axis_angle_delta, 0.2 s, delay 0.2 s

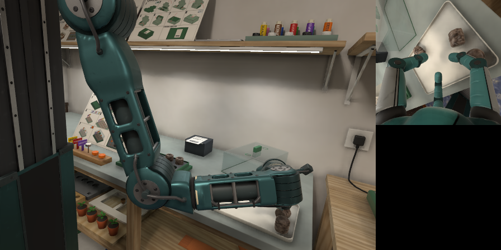R 483 207 80, 11 61 -78, -16 -77 -62, 50, tips 0 -34 153, 29 17 152, -29 17 153. Base. Camera 289 -395 421, -9 97 -24, 99 11 7

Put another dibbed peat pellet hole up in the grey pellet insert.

position: 4.2 -4.4 -1.1; rotation: 0.51 -0.20 0.84 6.4; thumb: 0.0 0.0 0.0; index: 0.0 0.0 0.0; middle: 0.0 0.0 0.0
base: 0.0 0.0 0.0
